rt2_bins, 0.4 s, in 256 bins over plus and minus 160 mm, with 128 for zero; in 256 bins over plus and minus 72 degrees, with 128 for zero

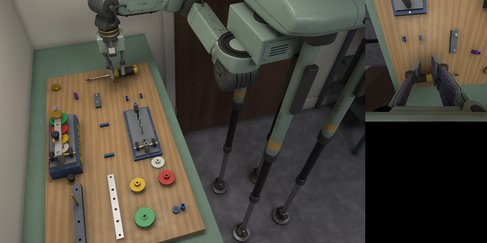R 572 -222 112, 0 1 -100, 99 -12 -1, 25. Base. Camera 634 658 791, -22 -63 -74, -95 33 1

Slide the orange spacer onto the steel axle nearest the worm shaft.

0 134 95 103 128 128 163 202 128 128 128
